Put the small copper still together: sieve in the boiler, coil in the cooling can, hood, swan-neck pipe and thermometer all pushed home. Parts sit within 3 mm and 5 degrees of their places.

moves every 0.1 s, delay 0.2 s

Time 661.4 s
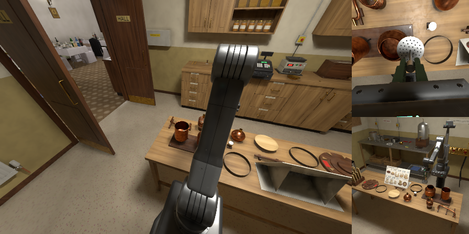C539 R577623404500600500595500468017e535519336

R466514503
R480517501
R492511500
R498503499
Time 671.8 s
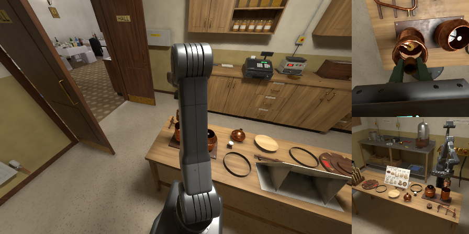C539 R509617422500600500595500469026e507518337

R500541499
R500539498
R501535498
R501528498
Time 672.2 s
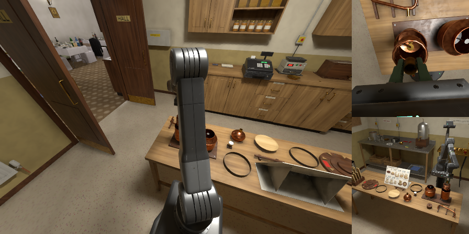C539 R509632422501600500595499469026e506523344

R501521499
R500516499
R500516499
R500517499
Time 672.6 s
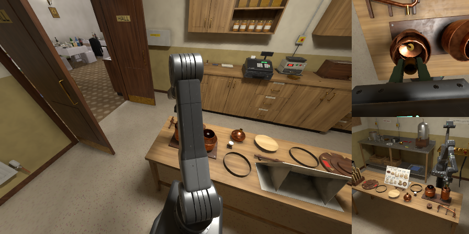C539 R510645422501600500595499469026e505527350

R501517498
R501515499
R501510499
R500505499
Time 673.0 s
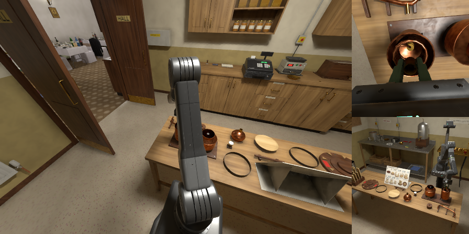C539 R509653422501600500595499469026e504531355

hold
hold
R501500499500500501520
R501500499500500501524
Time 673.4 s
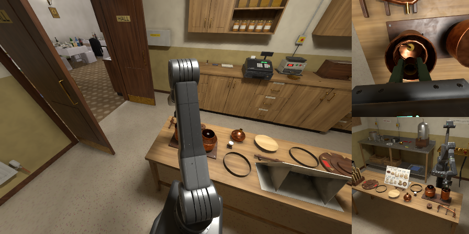C539 R509656422501600500595499469026e504532356

hold
hold
hold
hold
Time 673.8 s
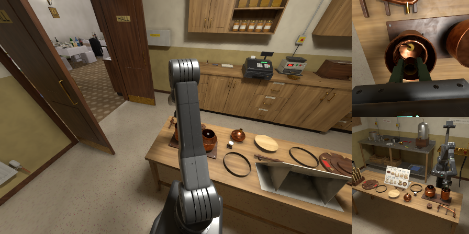C539 R510656422500600500595500469030e504532356

hold
R500496499
R500484499
R502471499500500500506
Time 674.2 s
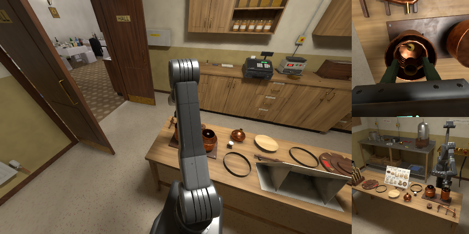C539 R510656422500600500595500469050e504532356

R514468499
R529472500
R543484502
R551495502
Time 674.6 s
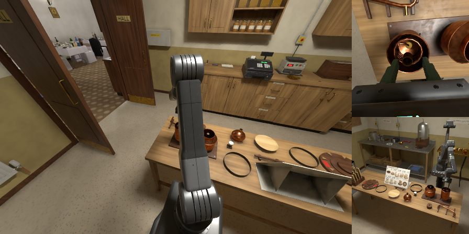C539 R513645422500600500595500469052e506528352

R555502502
R555504502
R555505502
R555505502
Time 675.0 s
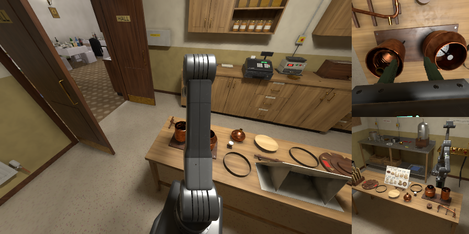C539 R535644424500600500595500469056e516527352

R554506502
R554507502
R554507502
R554507503
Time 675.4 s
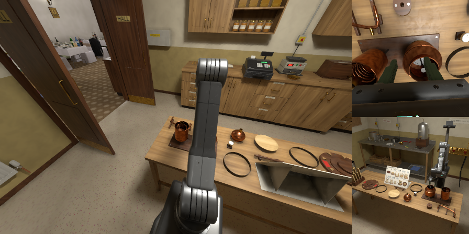C539 R558646425500600500595500469056e528532356

R554508503
R554508502
R554508502
R553507503
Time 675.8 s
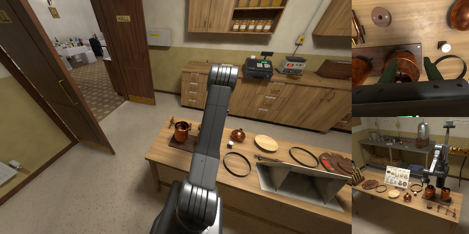C539 R582650426500600500595500469056e540538360

R553508502
R553509502
R553510502500501500500
R553510503
